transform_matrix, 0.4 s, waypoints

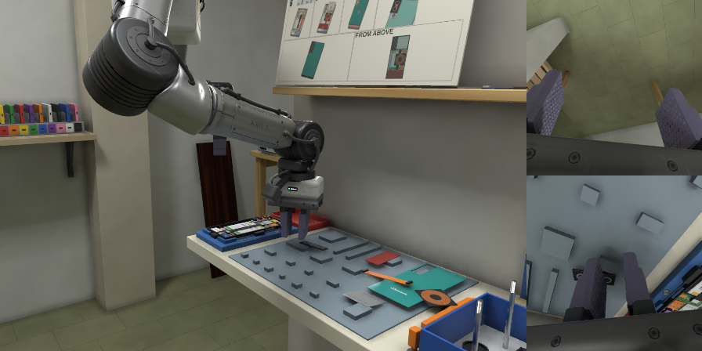R 274 -361 44, -1 0 -100, -91 42 0, 21. L 140 235 114, 0 0 -100, 0 100 0, 94. Base. Camera 121 -1128 314, 11 97 -21, 99 -11 1
right matrix: -0.422 -0.907 -0.006 0.274 -0.907 0.422 -0.003 -0.361 0.005 0.004 -1.000 0.044; gripper: 0.021
left matrix: -1.000 0.000 0.001 0.140 0.000 1.000 0.000 0.235 -0.001 0.000 -1.000 0.114; gripper: 0.094
base: 0.000 0.000 0.000

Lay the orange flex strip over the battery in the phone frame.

right matrix: 0.010 -1.000 -0.013 0.335 -1.000 -0.010 -0.004 -0.429 0.004 0.013 -1.000 0.045
left matrix: -1.000 0.000 0.000 0.140 0.000 1.000 0.000 0.235 0.000 0.000 -1.000 0.114
